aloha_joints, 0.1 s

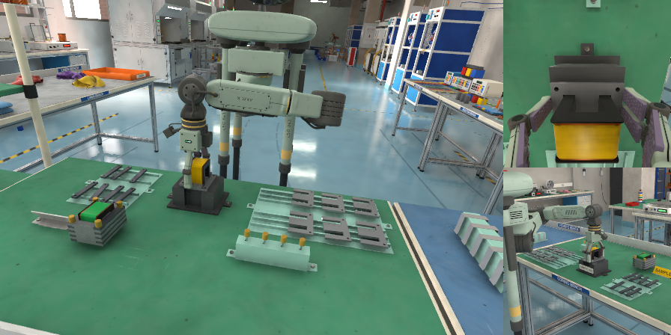R joints -50 97 78 125 77 95 13, 599 -92 77, 0 0 -100, -100 0 0, 96. Torso joints 612. Base. Camera 1325 186 466, -90 -14 -42, -18 98 6
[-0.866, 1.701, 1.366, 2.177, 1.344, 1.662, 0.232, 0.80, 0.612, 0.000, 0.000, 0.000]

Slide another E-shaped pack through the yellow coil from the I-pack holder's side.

[-0.867, 1.700, 1.369, 2.177, 1.347, 1.661, 0.234, 0.92, 0.612, 0.000, 0.000, 0.000]
